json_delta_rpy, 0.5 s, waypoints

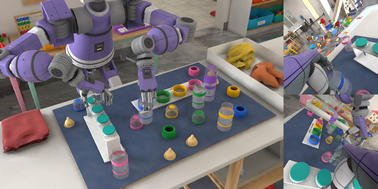R 462 -174 153, 0 0 -100, 34 94 0, 68, tips 15 5 125, 24 88 126, 6 88 125, -10 40 66. L 568 -12 163, 0 0 -100, -95 31 0, 51, tips 15 -13 124, 24 -79 125, 6 -80 125, -10 -41 57. Base. Camera 1359 -417 841, -73 36 -58, 47 88 -4

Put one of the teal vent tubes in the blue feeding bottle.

{"right": {"position": {"x": -0.1, "y": -0.3, "z": 0.9}, "rotation": {"roll": 0.0, "pitch": 0.0, "yaw": -0.3}, "thumb": {"thumb_x": 0.1, "thumb_y": -0.3, "thumb_z": 0.0}, "index": {"index_x": 0.0, "index_y": 0.2, "index_z": 0.0}, "middle": {"middle_x": 0.8, "middle_y": -0.1, "middle_z": 0.0}, "ring": {"ring_x": 0.0, "ring_y": 0.0, "ring_z": 0.7}}, "left": {"position": {"x": -107.6, "y": 58.0, "z": -5.8}, "rotation": {"roll": 0.3, "pitch": 0.4, "yaw": -23.5}, "grip": 0.38, "thumb": {"thumb_x": 1.1, "thumb_y": -13.0, "thumb_z": -1.0}, "index": {"index_x": -0.3, "index_y": 6.6, "index_z": -0.1}, "middle": {"middle_x": 0.0, "middle_y": 7.1, "middle_z": -1.3}, "ring": {"ring_x": 0.0, "ring_y": -1.0, "ring_z": -0.7}}, "base": {"forward": 0.0, "left": -0.1, "turn_left": 0.0}}
